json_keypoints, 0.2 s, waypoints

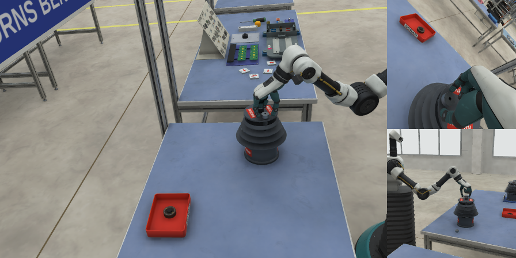R 607 -342 226, 0 -1 -100, 95 -32 0, 23, tips 15 21 124, 15 73 126, 7 43 74, -10 40 65, -22 39 57. Base. Camera 1152 620 923, -22 -80 -56, -93 34 -12
{"arm": {"points": [607.1, -341.6, 345.5, 586.3, -335.5, 225.6, 626.7, -349.3, 225.5], "thumb": [15.5, 20.7, 124.4], "index": [14.9, 73.4, 125.6], "middle": [6.7, 43.4, 73.5], "ring": [-9.9, 40.2, 65.2], "little": [-21.7, 39.3, 57.3]}, "base": [0.0, 0.0, 0.000]}

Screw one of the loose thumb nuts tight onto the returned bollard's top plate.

{"arm": {"points": [607.1, -342.7, 345.5, 586.0, -347.0, 225.6, 627.5, -338.0, 225.4], "index": [14.8, 73.3, 125.6], "middle": [6.6, 43.5, 73.8], "ring": [-9.9, 40.1, 66.2], "little": [-20.7, 39.3, 59.3]}}
